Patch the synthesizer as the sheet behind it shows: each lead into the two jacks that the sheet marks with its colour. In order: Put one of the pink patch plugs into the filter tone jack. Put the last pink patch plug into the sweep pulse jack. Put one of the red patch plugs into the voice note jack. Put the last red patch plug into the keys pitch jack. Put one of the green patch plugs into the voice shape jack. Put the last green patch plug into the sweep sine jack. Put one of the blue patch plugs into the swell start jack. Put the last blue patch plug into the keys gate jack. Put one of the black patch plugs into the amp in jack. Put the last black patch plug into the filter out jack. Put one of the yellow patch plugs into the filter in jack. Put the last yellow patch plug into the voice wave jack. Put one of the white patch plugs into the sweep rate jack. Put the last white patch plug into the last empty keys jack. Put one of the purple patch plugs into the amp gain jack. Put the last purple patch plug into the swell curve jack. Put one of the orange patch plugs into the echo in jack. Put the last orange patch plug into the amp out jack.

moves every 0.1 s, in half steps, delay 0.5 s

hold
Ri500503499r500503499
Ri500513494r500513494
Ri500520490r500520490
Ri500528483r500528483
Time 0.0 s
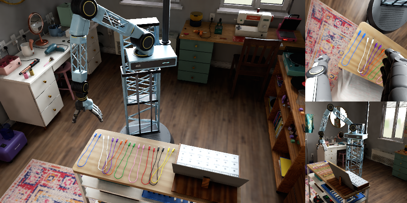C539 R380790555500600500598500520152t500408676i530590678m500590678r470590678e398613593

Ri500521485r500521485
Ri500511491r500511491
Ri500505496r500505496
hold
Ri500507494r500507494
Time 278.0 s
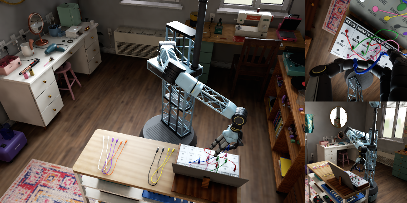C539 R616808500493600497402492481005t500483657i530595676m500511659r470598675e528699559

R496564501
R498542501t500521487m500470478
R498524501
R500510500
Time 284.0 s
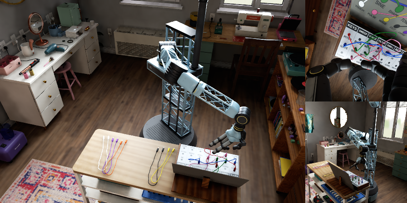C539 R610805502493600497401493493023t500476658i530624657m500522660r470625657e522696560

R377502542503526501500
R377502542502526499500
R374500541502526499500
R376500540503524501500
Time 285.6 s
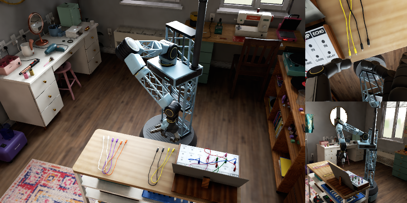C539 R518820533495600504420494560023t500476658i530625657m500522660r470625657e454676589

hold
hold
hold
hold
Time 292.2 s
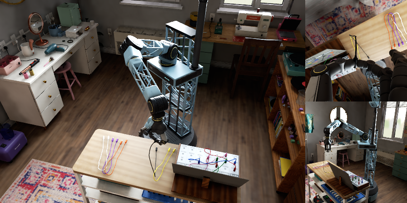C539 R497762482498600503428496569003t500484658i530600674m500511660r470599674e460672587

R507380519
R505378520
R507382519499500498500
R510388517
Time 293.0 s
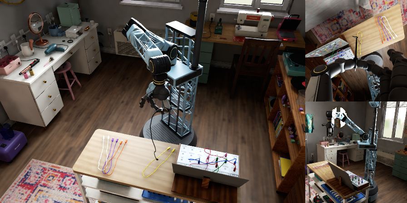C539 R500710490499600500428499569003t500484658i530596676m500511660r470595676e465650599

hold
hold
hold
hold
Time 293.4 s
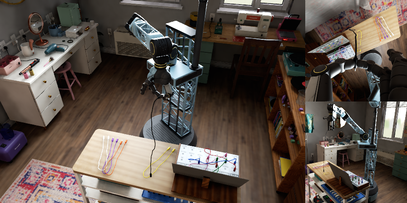C539 R502692493500600500428500569003t500484658i530595676m500511660r470595676e470643602

R498502501
hold
hold
hold
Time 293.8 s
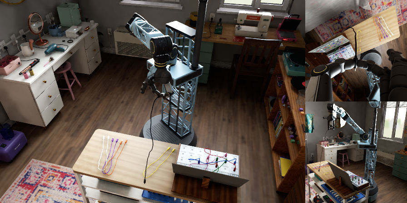C539 R502691493500600500428500569003t500484658i530595676m500511660r470594676e470643602

hold
hold
hold
hold
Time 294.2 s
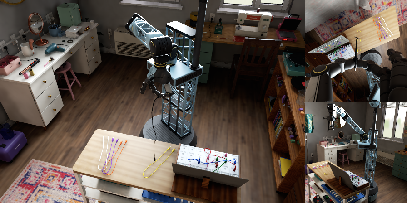C539 R501692493500600500428500569003t500484658i530595676m500511660r470594676e470643602

hold
hold
hold
hold
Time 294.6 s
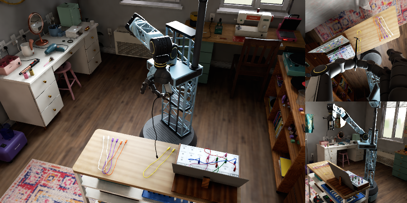C539 R501692493500600500428500569003t500484658i530595676m500511660r470594676e470643602

hold
hold
Rm500473479
hold
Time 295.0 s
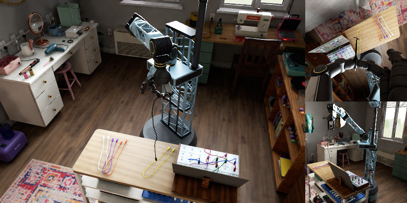C539 R501692493500600500428500569003t500484658i530595676m500511660r470594676e470643602

hold
hold
hold
hold
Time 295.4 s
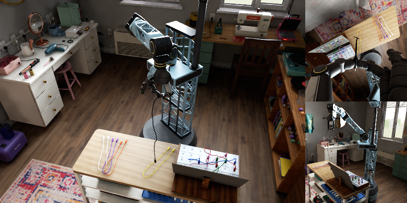C539 R501692493500600500428500569003t500484658i530595676m500511660r470594676e470643602

hold
hold
hold
hold
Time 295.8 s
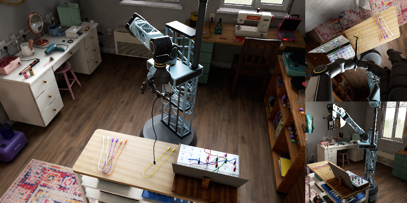C539 R501692493500600500428500569003t500484658i530595676m500511660r470594676e470643602

hold
hold
hold
hold
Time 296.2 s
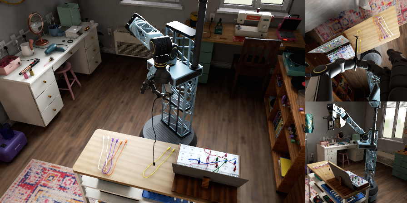C539 R501692493500600500428500569003t500484658i530595676m500511660r470594676e470643602

hold
hold
hold
hold
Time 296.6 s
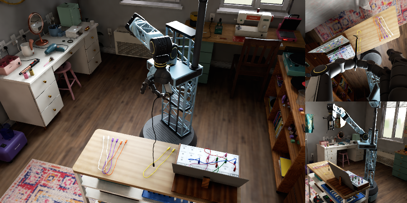C539 R501692493500600500428500569003t500484658i530595676m500511660r470594676e470643602

hold
hold
hold
hold
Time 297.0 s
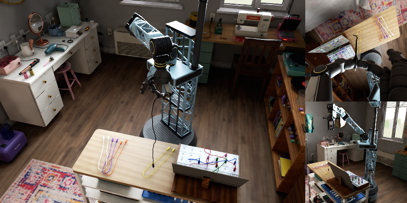C539 R501692493500600500428500569003t500484658i530595676m500511660r470594676e470643602

hold
hold
hold
hold
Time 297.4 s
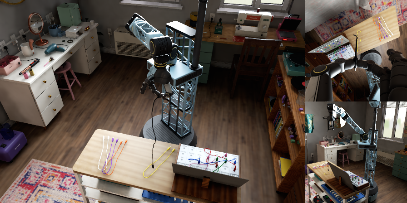C539 R501692493500600500428500569003t500484658i530595676m500511660r470594676e470643602

hold
Rt500515491m500472478
hold
hold
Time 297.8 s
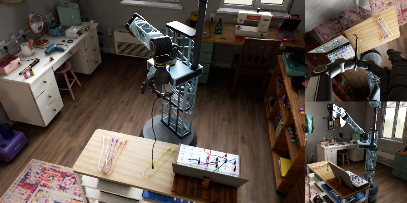C539 R501692493500600500428500569003t500484658i530595676m500511660r470594676e470643602

hold
hold
hold
hold
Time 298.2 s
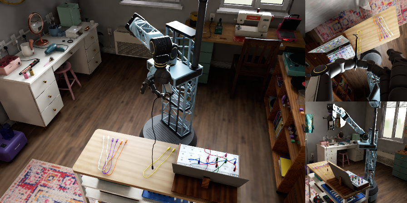C539 R501692493500600500428500569003t500484658i530595676m500511660r470594676e470643602

hold
hold
hold
hold
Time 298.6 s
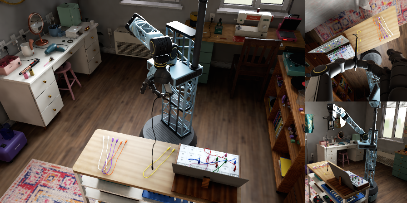C539 R501692493500600500428500569003t500484658i530595676m500511660r470594676e470643602

hold
hold
hold
hold
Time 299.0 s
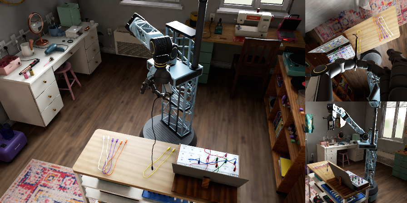C539 R501692493500600500428500569003t500484658i530595676m500511660r470594676e470643602

hold
hold
hold
hold
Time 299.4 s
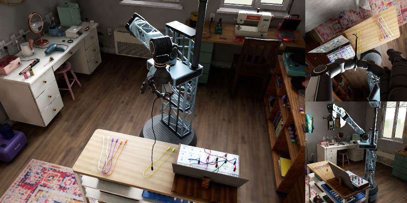C539 R501692493500600500428500569003t500484658i530595676m500511660r470594676e470643602

hold
hold
hold
hold
hold
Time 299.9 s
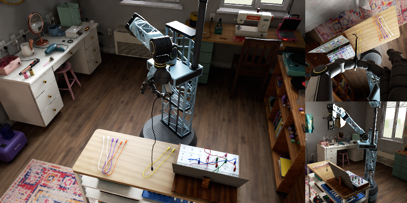C539 R501692493500600500428500569003t500484658i530595676m500511660r470594676e470643602

R497500503
R493500509
R481500519
R470500528
R462500535
R458500538t500512493i500498500m500476481r500499500
R459502540t500509496i500496501m500480486r500495502
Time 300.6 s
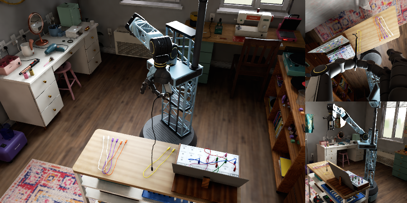C539 R501692493500600500428500569003t500484658i530595676m500511660r470594676e469643603

R459504540t500506497i500496501m500485489r500496501
R458502538i500499500r500499500
R457500539i500501500r500502499
R457502539
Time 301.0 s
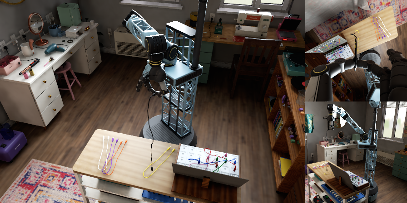C539 R495692499500600500428500569003t500484658i530595676m500511660r470594677e465641608

R458502538i500502499r500503499
R458502538
R458504538
R460510538
